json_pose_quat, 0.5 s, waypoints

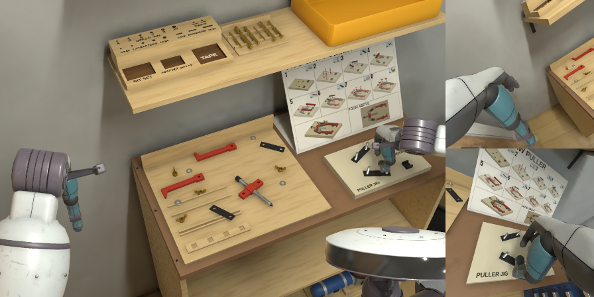R 618 -373 78, 3 1 -100, 91 -42 2, 12, tips 24 35 133, 26 81 136, 8 54 92. L 643 496 317, 0 0 -100, -100 0 0, 119, tips 22 14 152, 30 -130 154, 6 -130 154. Base. Camera -136 444 1195, 64 -26 -72, -40 -92 -2
{"right": {"position": [0.618, -0.373, 0.078], "rotation": [0.001, 0.842, 0.539, 0.015], "gripper": 0.012, "thumb": [0.024, 0.035, 0.133], "index": [0.026, 0.081, 0.136], "middle": [0.008, 0.054, 0.092]}, "left": {"position": [0.643, 0.496, 0.317], "rotation": [0.001, 0.708, -0.707, 0.000], "gripper": 0.119, "thumb": [0.022, 0.014, 0.152], "index": [0.030, -0.130, 0.154], "middle": [0.006, -0.130, 0.154]}, "base": [0.000, 0.000, 0.000]}

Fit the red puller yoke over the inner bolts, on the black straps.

{"right": {"position": [0.628, -0.335, 0.080], "rotation": [0.001, 0.864, 0.504, 0.013], "gripper": 0.023, "thumb": [0.025, 0.027, 0.133], "index": [0.025, 0.090, 0.136]}, "left": {"position": [0.644, 0.495, 0.317]}}
